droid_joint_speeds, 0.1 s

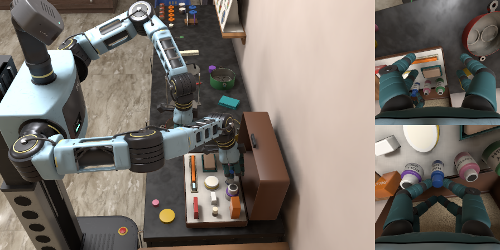R joints 98 7 -120 61 92 -63 -19, 627 -65 91, 32 -10 -94, 25 97 -2, 14, tips 19 -15 130, 19 15 130, -19 6 127, -19 -7 127. L joints 114 24 -119 101 -71 68 147, 450 70 143, 1 0 -100, 19 98 0, 81, tips 19 49 131, 19 -48 132, -19 -49 131, -19 49 132. Torso joints 710. Base. Camera 430 -828 1013, 3 74 -68, 100 -3 0

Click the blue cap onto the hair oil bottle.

[0.01, 0.01, 0.00, 0.03, 0.00, 0.00, 0.02, 0.82, 0.000, -0.025, 0.004, 0.000, 0.027, 0.001, 0.000, 0.023, 0.002, 0.000, -0.027, 0.002, 0.01, 0.01, 0.00, 0.02, 0.00, 0.00, 0.01, 0.27, 0.000, 0.000, 0.000, 0.000, 0.000, 0.000, 0.000, 0.000, 0.000, 0.000, 0.000, 0.000, 0.000, 0.000, 0.000, 0.00]
